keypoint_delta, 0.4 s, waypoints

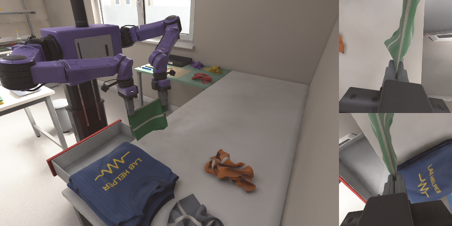R -174 427 741, 8 99 -8, 60 -11 -79, 6. L -32 437 853, 8 99 -10, -60 13 79, 7. Base. Camera 1416, 0 50 86, 100 0 0

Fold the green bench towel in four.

R473507493504501493519497496 L446506521512499489509499506
